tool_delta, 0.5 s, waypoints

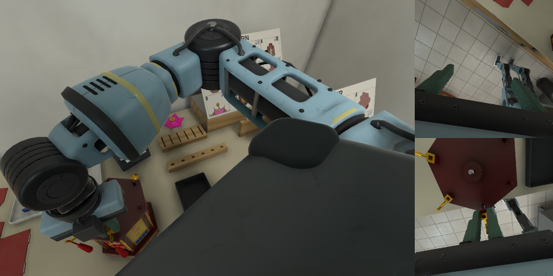R -201 409 134, 0 100 1, 90 0 43, 13. L -434 247 -215, -1 100 0, 71 0 71, 110. Base. Head -45 46. Camera 1394, 0 72 69, 100 0 0

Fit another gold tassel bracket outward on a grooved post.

R505499508500500500496 L500500500 B500500500
